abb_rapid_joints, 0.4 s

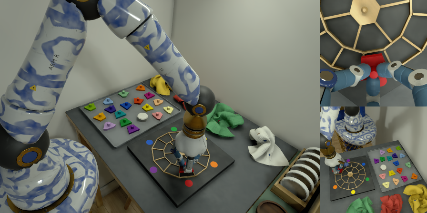R joints 11 29 -38 117 27 42 23, 357 -276 56, 1 0 -100, 2 -100 0, 7, tips 0 -13 145, 12 6 145, -8 4 144. Torso joints 483. Base. Camera -47 -406 611, 67 40 -62, 55 -83 6
MoveAbsJ [11.4,29.1,-38.2,116.7,27.0,42.3,22.7], vmax, fine, tool0;
g_MoveTo 7.2;
Set_thumb [0.0,-12.7,145.2];
Set_index [11.7,6.0,145.3];
Set_middle [-8.1,3.9,144.3];
Set_torso [482.7];
Set_base [0.0,0.0,0.0];

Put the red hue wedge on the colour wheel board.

MoveAbsJ [13.9,30.8,-36.1,116.6,28.4,40.5,18.8], vmax, fine, tool0;
g_MoveTo 0.0;
Set_thumb [0.0,-5.6,142.0];
Set_index [5.3,-1.3,141.1];
Set_middle [-4.1,0.8,142.1];
Set_base [0.1,0.1,0.0];
